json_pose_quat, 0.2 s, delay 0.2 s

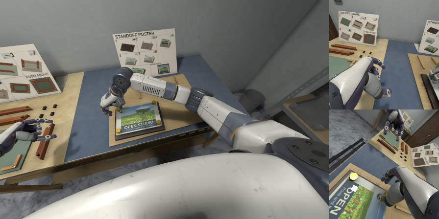R 489 153 92, -1 0 -100, 6 100 0, 38, tips 15 20 124, 24 73 125, 7 73 125, -10 40 66, -21 39 59. L 428 401 150, 28 -58 -77, -90 -44 0, 38, tips 11 -9 124, 21 -88 125, 5 -36 72, -9 -34 63, -20 -35 59. Base. Head -15 56. Camera 119 -19 584, 54 -14 -83, -26 -97 0
{"right": {"position": [0.489, 0.153, 0.092], "rotation": [0.007, -0.031, -0.999, 0.001], "gripper": 0.038, "thumb": [0.015, 0.020, 0.124], "index": [0.024, 0.073, 0.125], "middle": [0.007, 0.073, 0.125], "ring": [-0.010, 0.040, 0.066], "little": [-0.021, 0.039, 0.059]}, "left": {"position": [0.428, 0.401, 0.150], "rotation": [0.180, 0.798, -0.497, 0.290], "gripper": 0.038, "thumb": [0.011, -0.009, 0.124], "index": [0.021, -0.088, 0.125], "middle": [0.005, -0.036, 0.072], "ring": [-0.009, -0.034, 0.063], "little": [-0.020, -0.035, 0.059]}, "base": [0.000, 0.000, 0.000], "head": [-0.262, 0.979]}

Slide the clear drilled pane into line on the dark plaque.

{"right": {"position": [0.526, 0.151, 0.088], "rotation": [0.004, -0.055, -0.998, -0.002], "little": [-0.021, 0.039, 0.060]}, "left": {"gripper": 0.037, "index": [0.022, -0.087, 0.125], "ring": [-0.009, -0.034, 0.064]}}
